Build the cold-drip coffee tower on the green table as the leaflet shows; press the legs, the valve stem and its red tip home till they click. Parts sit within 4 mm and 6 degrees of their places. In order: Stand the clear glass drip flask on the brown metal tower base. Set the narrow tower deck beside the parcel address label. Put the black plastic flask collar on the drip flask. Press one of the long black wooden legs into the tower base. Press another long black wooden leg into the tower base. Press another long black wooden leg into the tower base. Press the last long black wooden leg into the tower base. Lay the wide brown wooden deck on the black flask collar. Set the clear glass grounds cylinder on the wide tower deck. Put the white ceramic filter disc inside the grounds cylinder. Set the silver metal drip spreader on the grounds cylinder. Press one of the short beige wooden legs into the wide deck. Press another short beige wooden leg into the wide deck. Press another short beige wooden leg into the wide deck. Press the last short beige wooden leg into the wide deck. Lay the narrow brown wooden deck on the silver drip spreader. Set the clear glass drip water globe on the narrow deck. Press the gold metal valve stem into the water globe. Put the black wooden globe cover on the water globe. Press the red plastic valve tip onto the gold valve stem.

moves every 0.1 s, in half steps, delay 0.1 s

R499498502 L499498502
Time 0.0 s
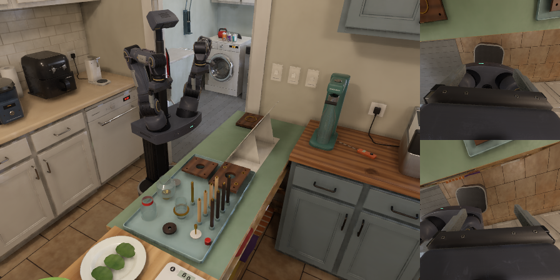C532 R436662605500600500437500423110e390613668 L487661667500600501437500423110e492614745

R499494502 L499494502
R499482502e500482500 L499482502e500482500
R499466504e499464502 L499466502e500464500
R499450504e499452502 L499450504e500452500
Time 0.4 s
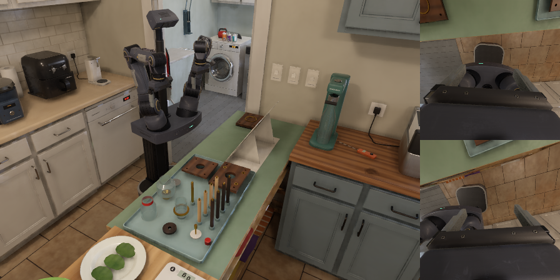C532 R436661605500600500437500423110e390612667 L487659667500600501437500423110e492613744

R499442504e501454498 L499442504e500454500
R499448502e501456498 L498448501e500456500
R500452500e501456498 L498452501e500456500
R498456501e500456500 L499458502e500456500
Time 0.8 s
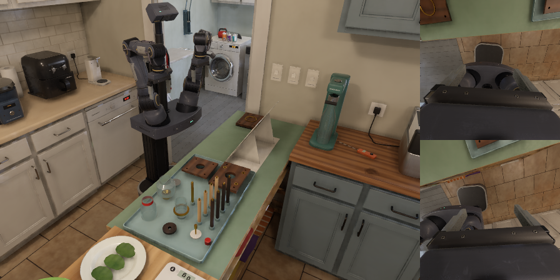C532 R436650605500600500437500423110e390602667 L487649667500600501437500423110e492603744

R499456502e500458500 L499458502e500458500
R499456502e500456500 L499458502e500456500
R499466502e499456502 L499464502e499456502
R498480501e499468504 L499478502e499468502
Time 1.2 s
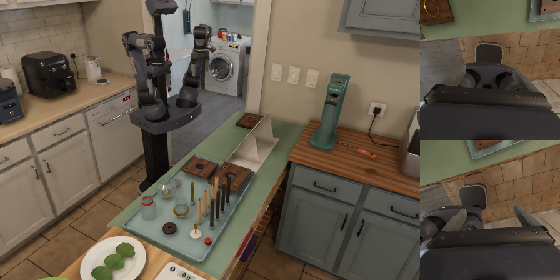C532 R436641605500600500437500423110e390593667 L487639667500600501437500423110e492594744

hold
R499498504 L499500504
hold
hold
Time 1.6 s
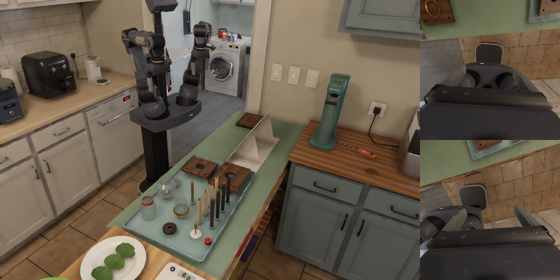C532 R436639605500600500437500423110e390589668 L487638667500600501437500423110e491590745

R503508482 L492510485499506498500
R505520458500498500460 L484526467497512497460
R509536428500498500460 L475544439495520495460
R513544408500498500460 L469556423493526494460
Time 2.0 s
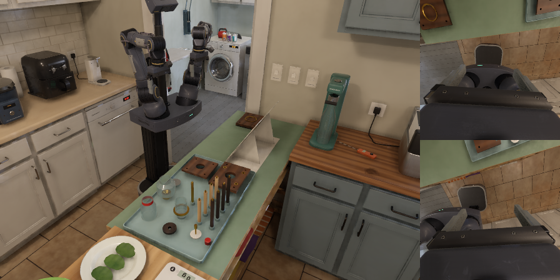C532 R437642599500600500437500422110e390589663 L486641663501600499433500426110e491590742

R515550398 L463564415491530493500
R516550397498498499500 L463564415489530493471
R515550398498498499471 L463564415489530493500
R515548400498498499500 L465562418489530495500
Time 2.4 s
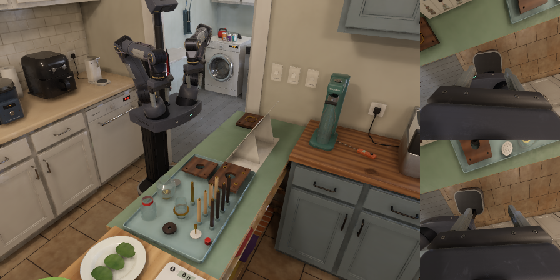C532 R440652578500600501438500421076e388595639 L479654645506600493419501441068e491592728

R515550400498498499500 L463564415489530495500
R516546405498496499500 L465562416489530495500
R513538423 L465562416488530497500
R509528444 L463564415487530496500
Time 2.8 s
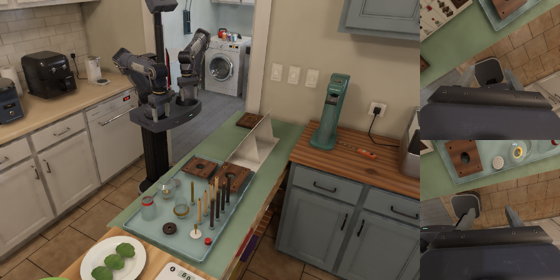C532 R443663558500600501440501420068e390606617 L472668627507599486408501460068e489596713

R505512472 L461564415487530496500
R502500492 L461562417487530496500
L463562415488530499500
L462564413488530499500
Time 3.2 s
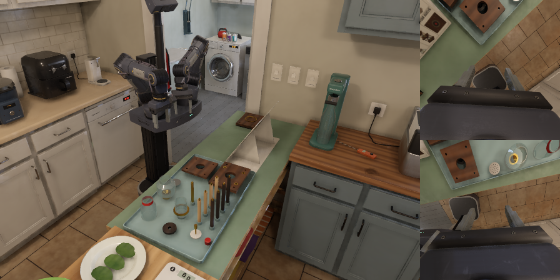C532 R444665552500600500440500420068e393611611 L464681609505597477402501480068e486604698

R499498504 L462562413488530499500
L463560415485530500500
L461562415485530500500
L465560418487528501500
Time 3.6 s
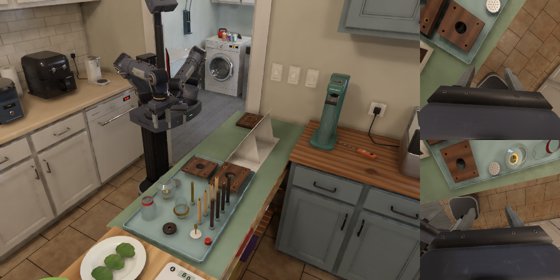C532 R444665552500600500440500420068e393610611 L456694591500595469400500501068e482616683

L469550431489524501500
L480532453491516502500
L490514476
L496504493
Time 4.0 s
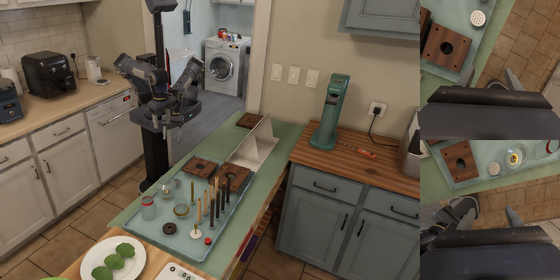C532 R444665552500600500440500420068e393610611 L451704579494593464401500516068e479629673

hold
hold
L499498502500502500500
hold
R499496504
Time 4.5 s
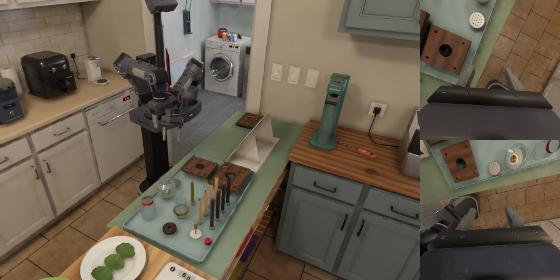C532 R444665552500600500440500420068e393610611 L450704578494593463401500516068e479631672

R498496506
hold
hold
L501498504
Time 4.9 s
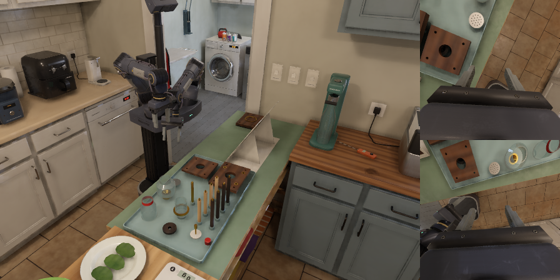C532 R444665552500600500440500420068e393610611 L450704578494593464401500517068e479631672

hold
B501498500
B502492502
R499498502 B504483504
B507474506
B510465507
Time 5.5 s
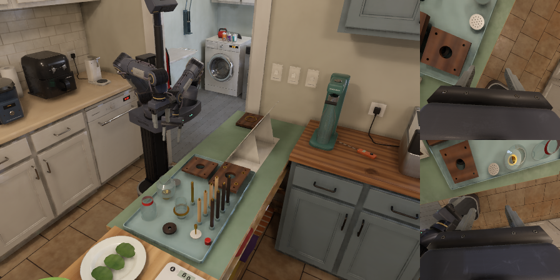C532 R444665551500600500440500420068e392610608 L450704577494593463401500516068e478631669

B512457509
B514450511
B516444513
B518439514
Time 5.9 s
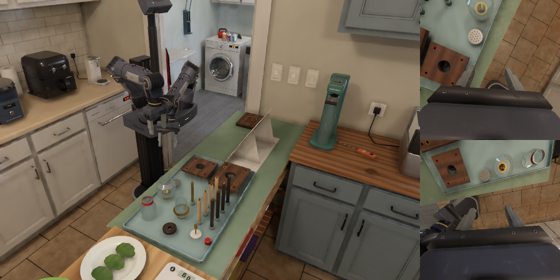C532 R441665534500600500442500418068e388610591 L446704560495593463401500514068e472631654

B519434515
B520429515
B520429515
B520428516
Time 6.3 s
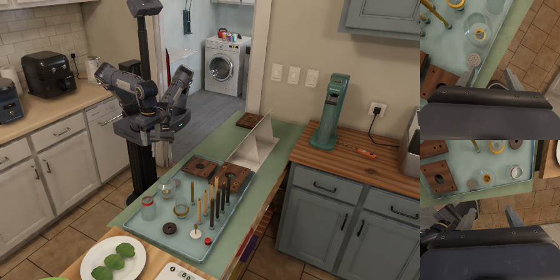C532 R437665509500600500446500416068e382610565 L442705536496593463400500510068e464631631

B520430516
B519431515
B519433514
B517438514
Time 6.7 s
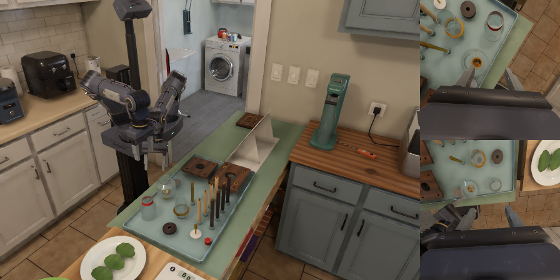C532 R435665483500600500450500414068e377610536 L438704509498593463400500505068e456630606

B516445512
B514451511
B512459509
B509466508
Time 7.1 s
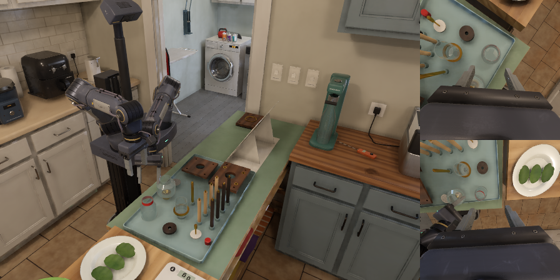C532 R433665460500600500453500412068e374610512 L436704487499593463400500502068e450630584

B507475505
B504484503
hold
hold
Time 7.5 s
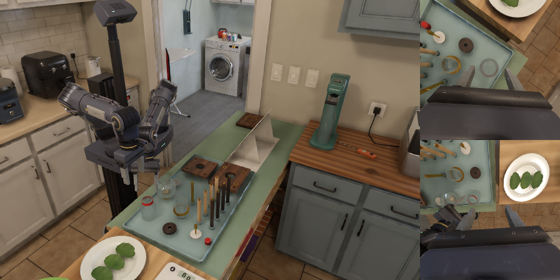C532 R433665450500600500454500411068e372610500 L435704477500593463400500500068e448630574

hold
L499516504 B500500500
L498536501
L499556504
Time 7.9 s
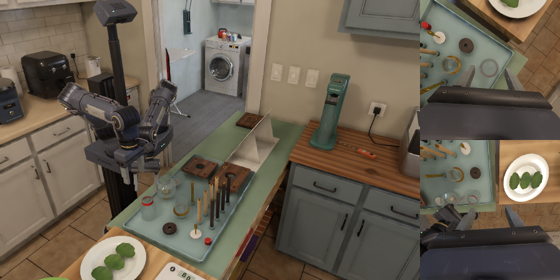C532 R433665450500600500454500411068e372610500 L435705477500593463400500500068e448631574

L501562504
L501552504
L499536504
L499516504
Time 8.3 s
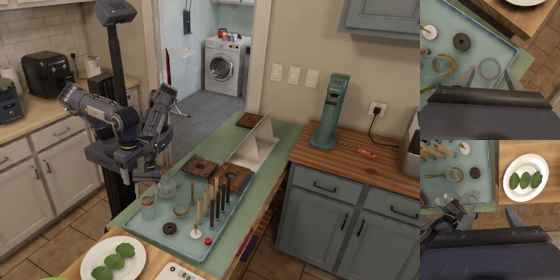C532 R433665450500600500454500411068e372610500 L435716477500593463400500500068e448635571

hold
L499496502
L498496501500500500474
hold
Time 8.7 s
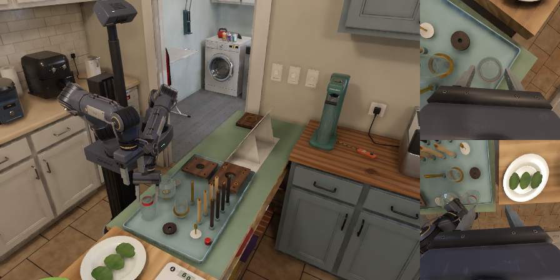C532 R433665450500600500454500411068e372610500 L435719477500593463400500500068e448636571

hold
hold
hold
hold
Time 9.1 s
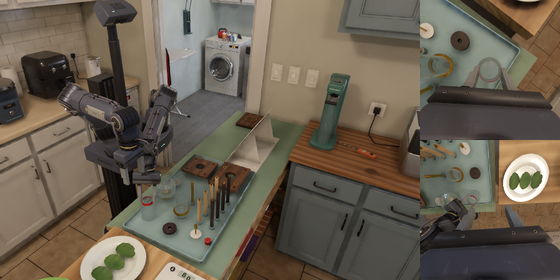C532 R433665450500600500454500411068e372610500 L435719477500593463400500500047e448636571

hold
L501498504498500499494
hold
hold
hold
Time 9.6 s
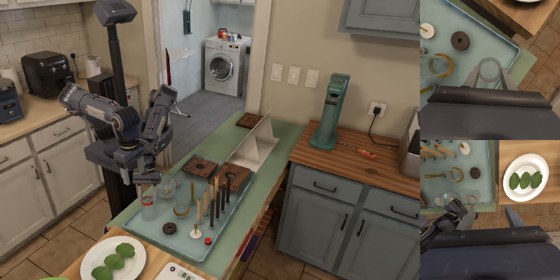C532 R433665450500600500454500411068e372610500 L435719477500593463400500500047e448636571

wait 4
L497498503
hold
hold
hold
L499474504
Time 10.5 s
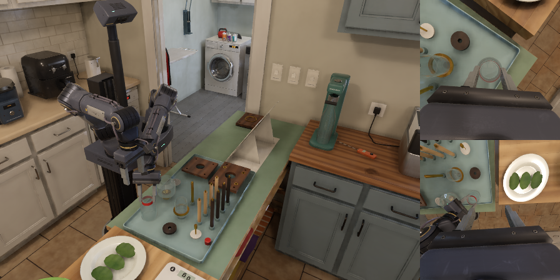C532 R433665450500600500454500411068e372610500 L435719477500593463400500500047e448636571

L501446504
L502412507500498500500
R500500506 L506394514500496500500
R507508521 L519390530500494500500
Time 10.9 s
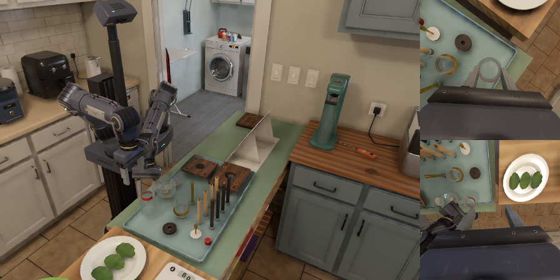C532 R433665450500600500454500411068e372610500 L435710477500593463400500499047e448631573

R519520538 L532396550500490500500
R531532562 L546418573500484500500
R540544580 L554442590500480500500
R545550591 L562466600500478500500e533436584
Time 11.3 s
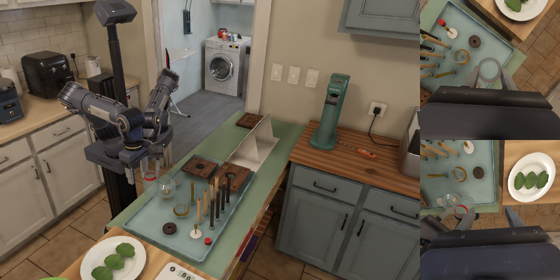C532 R436669456500600500454500411068e372609501 L441690486503593463400500492047e451618584

R545550591 L563482602500476500500e531446583
R546550589 L563494602502476501500
R546552589 L563500604502476501500
R547552592e527510487 L564502607500476500500
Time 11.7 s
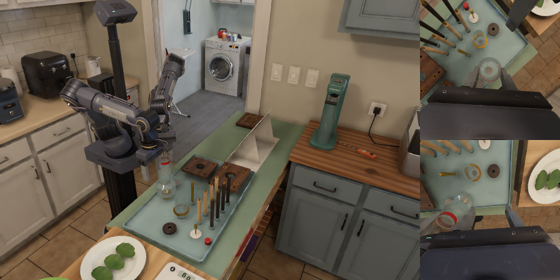C532 R446680474500600500454500411068e374607503 L454685506509593463403500476047e456605602

R545552591 L564502607500476500500
R545552591 L565500605500478500500
R545552591 L565502605502476501500
R545550591 L565504605502476501500
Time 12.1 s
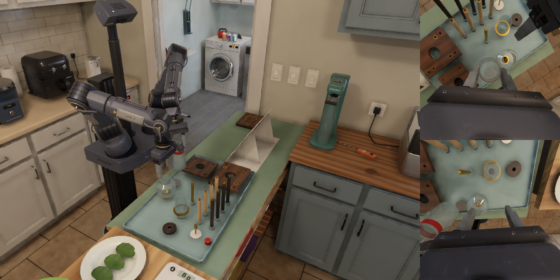C532 R455691492500600500454500411068e381609501 L467686527515593465408500461047e458598619

R545552591 L564504607502476501500
R545552591e568528488 L565504605500476500500
R546552589 L563504604501476498500
R546550589 L563504604501478498500
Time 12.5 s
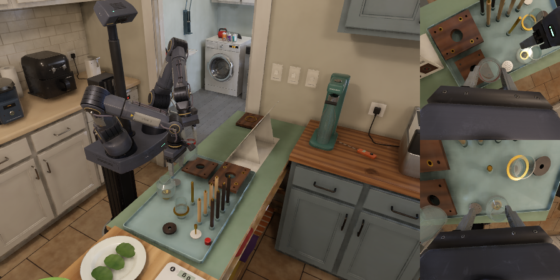C532 R465702511500600500454500411068e394613499 L480687549520593469416499446047e458594635

R546552589 L562504606500476500500
R546552589 L563506604500476500500
R546552589e586538518 L563508604502476501500
R546552589e587540524 L563508604502478501500
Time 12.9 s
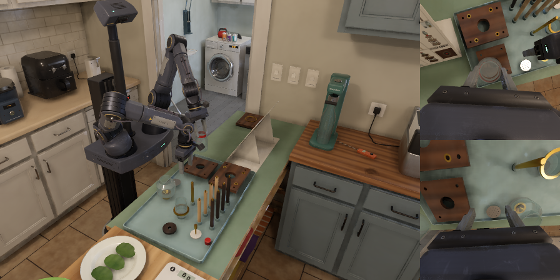C532 R473712526499600500454500411068e411619501 L491688567524593472425499434047e455593649

R543550586e583540531 L563508604500476500500
R535540570e566532533 L563508604501476498500
R524528550e545524525 L561508604501476498500
R512514526 L561506602501476498500
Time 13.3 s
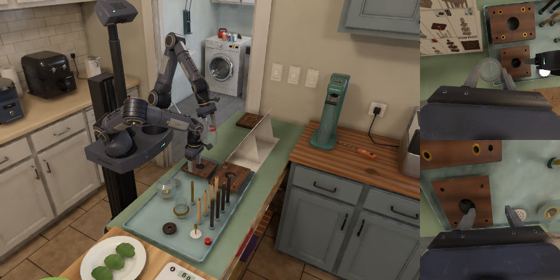C532 R482723544499600500454500411068e427627507 L505690588528593476437499422047e451593659

L562508600500476500500
L562510600502476501500
L563510604502476501500
L561508602501478498500
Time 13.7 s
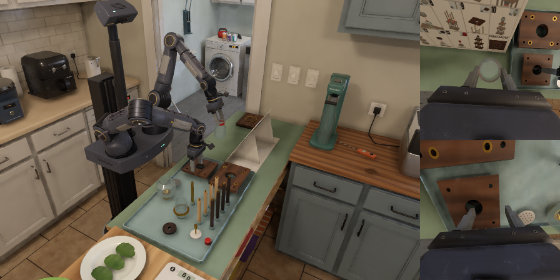C532 R485725549500600500454500411068e430628509 L519693612532593482453500412047e450593663

L561510604501476498500
L559510601501476498500
L559512601500476500500
L563512604500476500500
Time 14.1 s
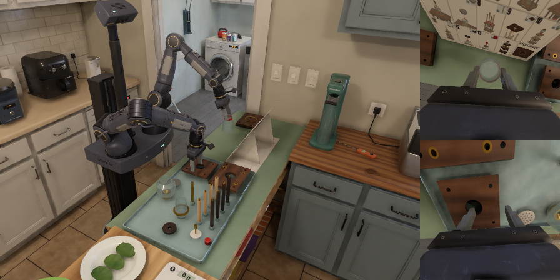C532 R485725549500600500454500411068e430628508 L530695630535593487466500406047e452594664

L561512604500476500500
L561512604502476499500
L561514604502476499500
L561514604501476498500
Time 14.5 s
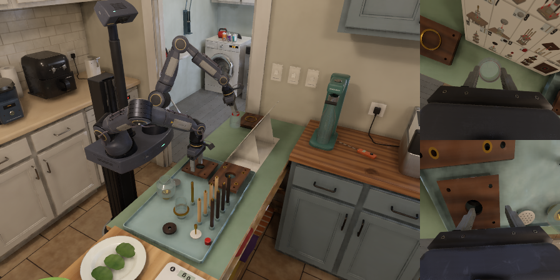C532 R485725549500600500454500411068e430628508 L545699654536593494484500401047e460597664

L557514601500478500500
L559514603500476500500
L559514601501476498500
L559516601501476498500
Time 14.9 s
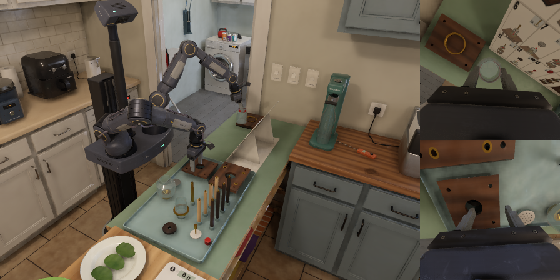C532 R485725549500600500454500411068e430628508 L556702673536593499498500400047e471604666

L559516603502478499500
L559516601502478499500
L556514596501478498500
L546512581501480498500
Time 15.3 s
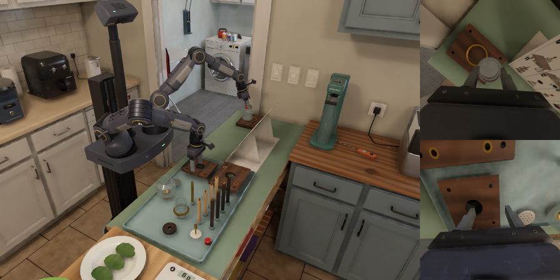C532 R485725549500600500454500411068e430628508 L570706696536593506516500401047e483615670

L532508557501486498500
L515502529
L503498511
hold
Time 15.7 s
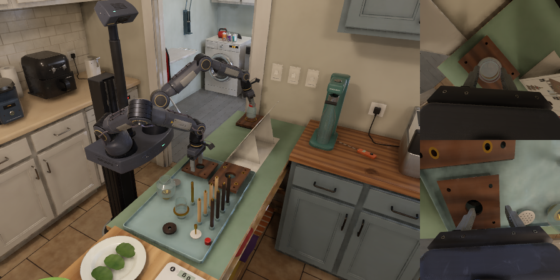C532 R485725549500600500454500411068e430628508 L578709709536593510527500404047e490625673

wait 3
R497498497 L497496497
L495496496
R497500497
hold
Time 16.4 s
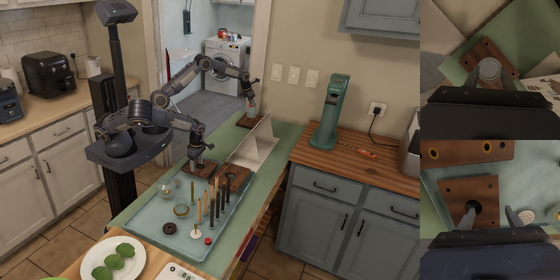C532 R485725549500600500454500411068e430628508 L578709709536593510526500404047e490624673

hold
hold
R496518499 L497506495
R496536501 L498514491
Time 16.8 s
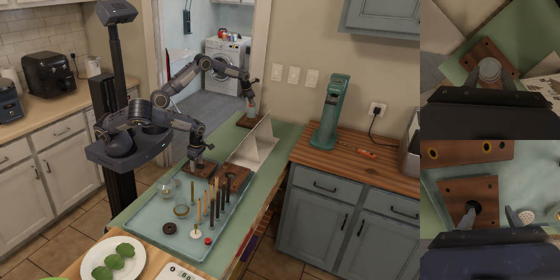C532 R485725549500600500454500411068e430628508 L577709709536593510526500404047e490624673

R496544501500498500500 L498520491
R496536501 L497518495
R496522499 L496516499
L496512501
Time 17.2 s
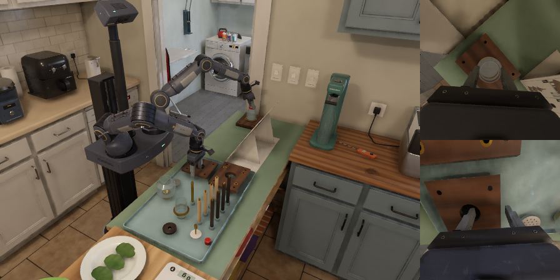C532 R484734549500600500455500411068e433632508 L578713708536593510526500404047e491625673

hold
L496500499
hold
R498498499501500498460
R498498499501500498460
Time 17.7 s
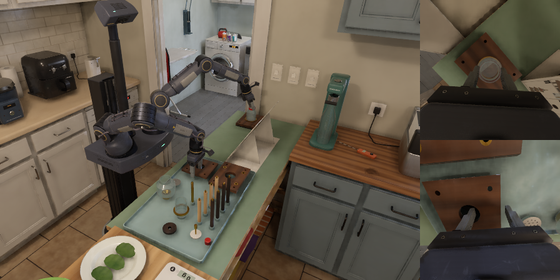C532 R485734549500600500455500411068e433632508 L578714708536593510526500404047e491626673

R496498499500500500460
R496500499500500500460
R498500499500500500460
R498500499500500500490
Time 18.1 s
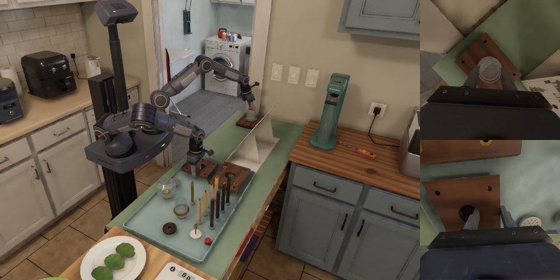C532 R484734549500600500455500411046e433632508 L578715708536593510526500404047e491626673

R498500499500500500490
R496500499500500500490
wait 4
L498500499502498501515
R498500499
L498500499500500500500
hold
